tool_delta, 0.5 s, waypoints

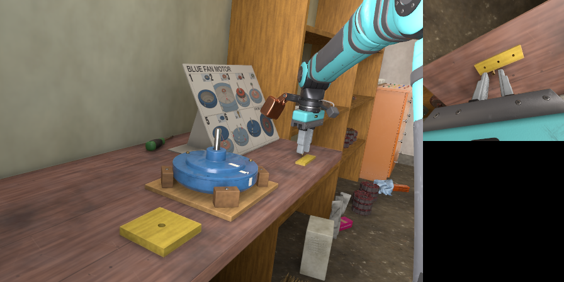R 304 266 981, 0 100 2, -71 1 -70, 22. Camera 297, 2 26 97, 100 -7 0

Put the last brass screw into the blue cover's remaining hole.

R499499510499502500500
